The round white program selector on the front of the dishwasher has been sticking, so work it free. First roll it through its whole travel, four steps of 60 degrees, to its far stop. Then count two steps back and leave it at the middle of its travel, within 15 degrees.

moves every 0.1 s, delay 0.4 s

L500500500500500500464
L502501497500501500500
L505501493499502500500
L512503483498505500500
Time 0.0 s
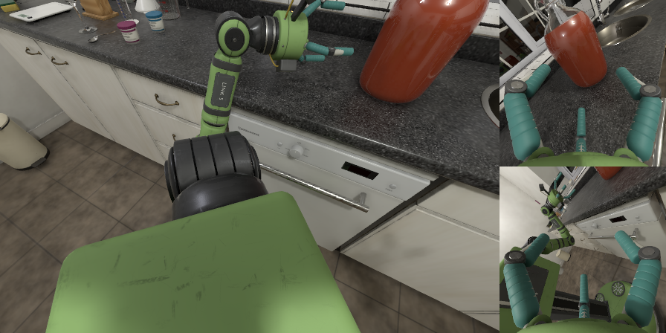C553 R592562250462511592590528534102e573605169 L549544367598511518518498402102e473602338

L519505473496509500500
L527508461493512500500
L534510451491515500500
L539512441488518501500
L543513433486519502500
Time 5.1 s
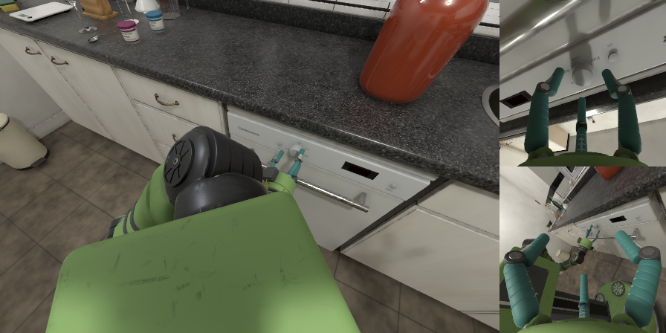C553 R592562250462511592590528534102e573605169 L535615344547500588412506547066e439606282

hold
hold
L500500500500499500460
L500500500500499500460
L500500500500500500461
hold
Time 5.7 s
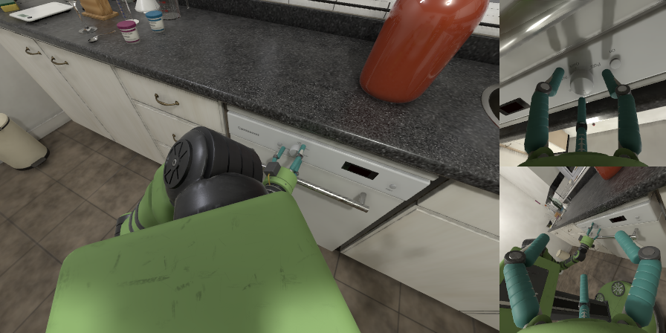C553 R592562250461511592590528534102e573605169 L536615348547500588412506547066e441608284

hold
hold
hold
hold
hold
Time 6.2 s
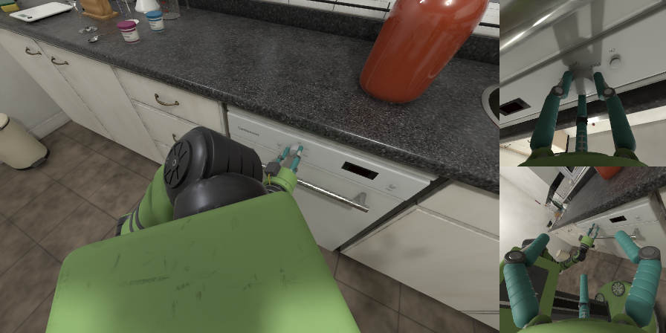C553 R592562250461511592590528534102e573605169 L536615348547500588412506547039e441608284

hold
hold
hold
hold
hold
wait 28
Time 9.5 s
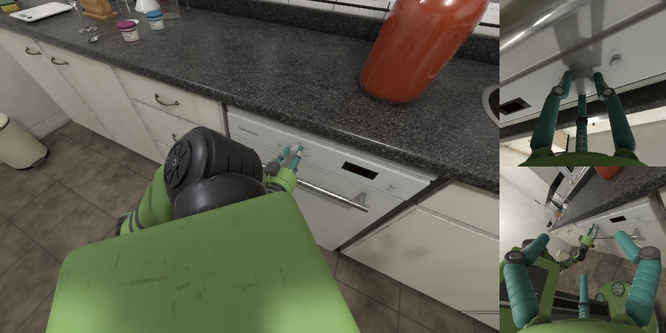C553 R592562250461511592590528534102e573605169 L536615348547500588412506547039e441608284

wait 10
L499500501506499512500
L499500501513499525500
L499500501522499541500
L499500501528499553500
L499501501532499560500
L499501501533499563500e499498513
L499501501534500565500
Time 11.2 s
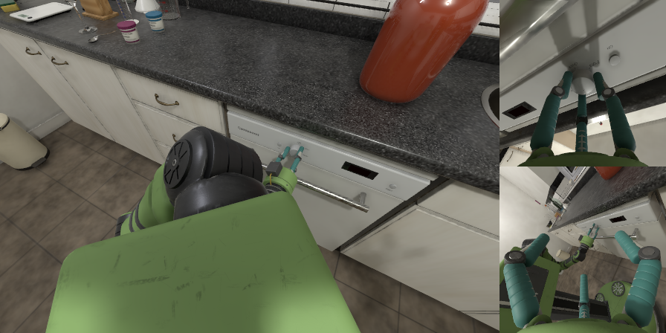C553 R592562250461511592590528534102e572605169 L536615348547500588412490547038e441608284

L499501501534500565500
L499501501534500565500
L499501501534499565500
L499501501534499565500e499498515
L499501501534499565500
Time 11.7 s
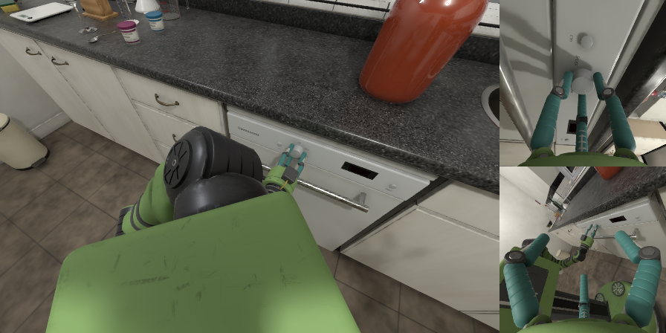C553 R592562250461511592590528534102e572605169 L536615348547500588452416525038e440607288

L498501501534499565500
L498500501534500565500
L498500501535500565500
L498500501535500566500e500497516
L499500501535500565500
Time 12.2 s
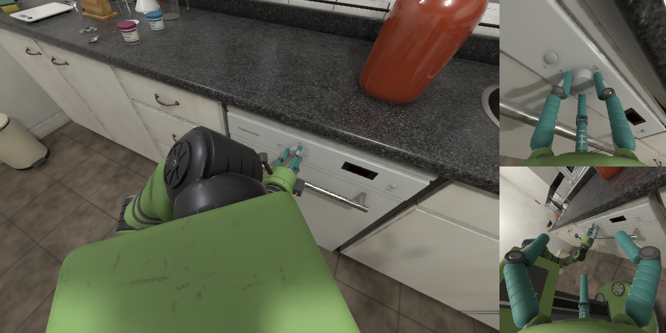C553 R592562250461511592590528534102e572605169 L536616347547500588535408481038e440607294

L499500501534500565500
L499500501534500565500
L499500501534500564500
L499500501533500562500e502495517
L499500501531500558500
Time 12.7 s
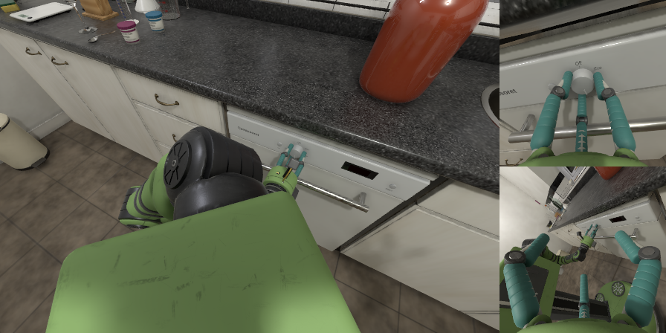C553 R592562250461511592590528534102e572605169 L536615347547500588587482454038e440606299

L499500501525500547500
L499500501518500534500
L499500501511500520500
hold
hold
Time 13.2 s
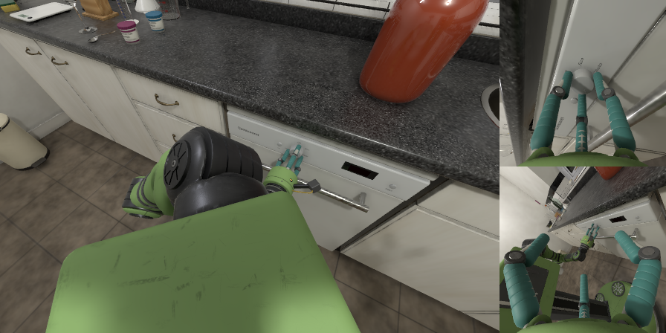C553 R592562250461511592590528534102e572605169 L536615347547500588564569466038e441604305

hold
hold
L499500501496499492500
L499500501489499480500
L499500501481499463500
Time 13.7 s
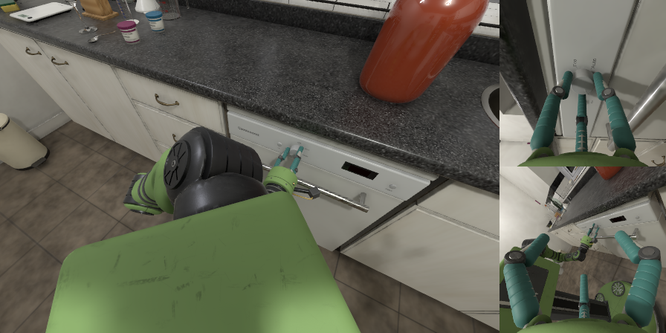C553 R592562250461511592590528534102e572605169 L536615347547500588548584475038e441604307

L499500501474499451500
L499500501470499443500e498503488
L499500501469499440500
L499500501468500439500
L499500501468500439500
L499500501468500440500
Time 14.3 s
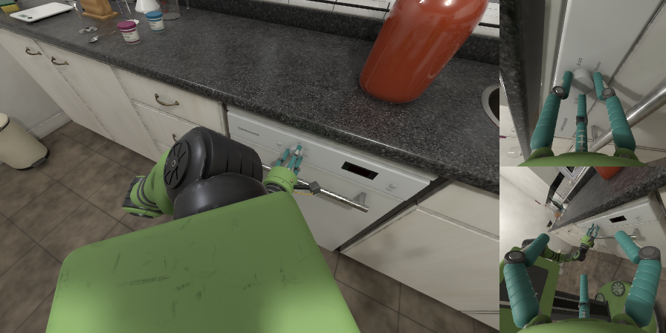C553 R592562250461511592590528534102e572605169 L536616347547500588569562463038e441604304

L499500501468500440500
L499500501469500442500
L499500501472500446500e500502490
L499500501477500457500
L499500501483500469500
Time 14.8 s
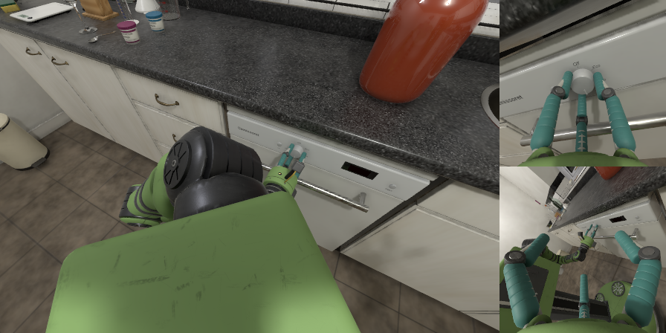C553 R592562250461511592590528534102e572605169 L536616348547500588586476454038e440606299

L499500501490500481500
hold
hold
hold
hold
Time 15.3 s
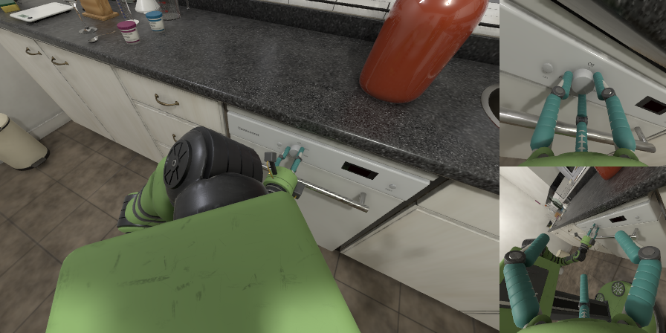C553 R592562250461511592590528534102e572605169 L536616347547500588548416474038e440606295

hold
L500500500
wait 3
L500500500500500500540
L500500500500500500540
L500500500500500500540
L500500500500500500523
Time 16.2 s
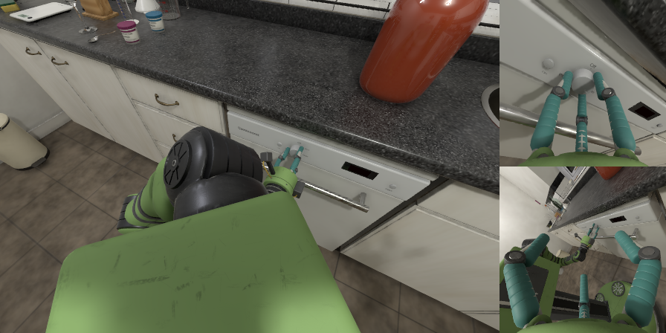C553 R592562250461511592590528534102e572605169 L536615347547500588541411478038e440607294

hold
hold
L498500498
L495500492
L490500484
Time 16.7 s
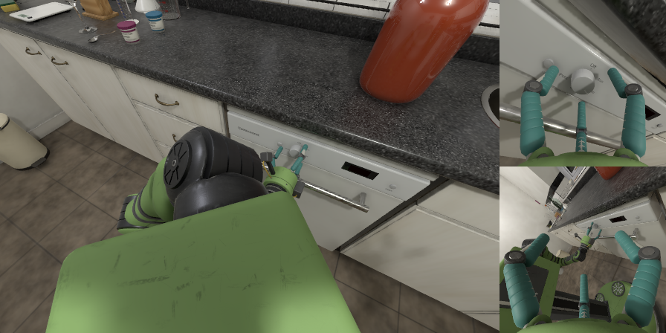C553 R592562250461511592590528534102e573605169 L536616347547500588541411478082e440607294

L485500474
L482500466
L480500462
L481500464
L484500469
L488500478
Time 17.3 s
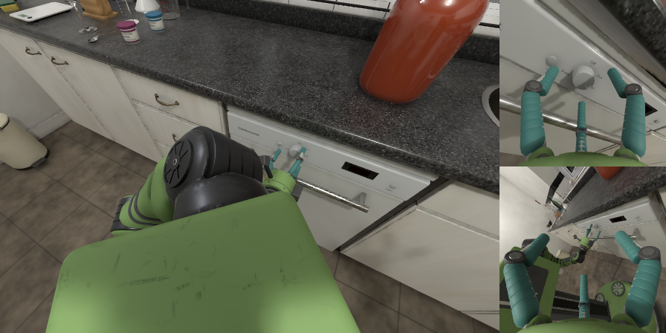C553 R592562250461511592590528534102e572605169 L534616343547500588541411478082e438605292

L493500487
L497500494
hold
hold
hold
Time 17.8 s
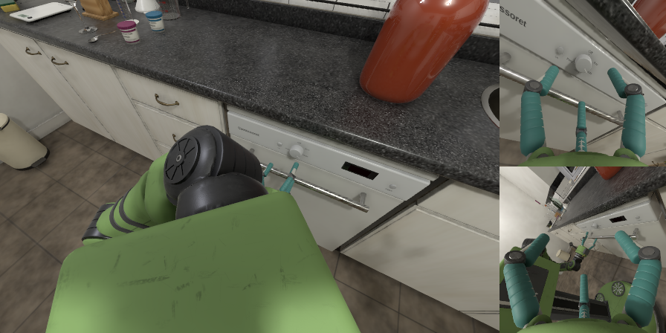C553 R592562250461511592590528534102e573605169 L527616330547500588541411478082e432599284

hold
hold
hold
hold
hold
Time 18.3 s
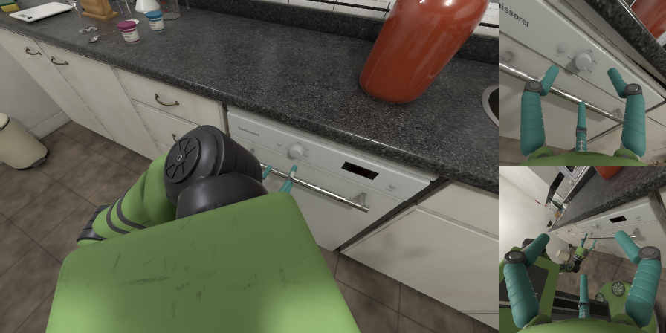C553 R592562250461511592590528534102e573605169 L526616329547500588541411478082e432599283

hold
hold
hold
hold
hold
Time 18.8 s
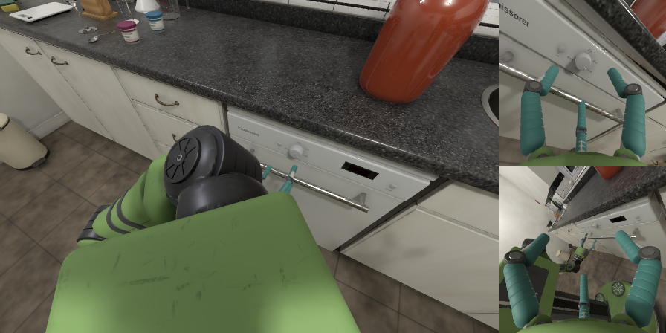C553 R592562250461511592590528534102e573605169 L526616329547500588541411478082e432599283

done
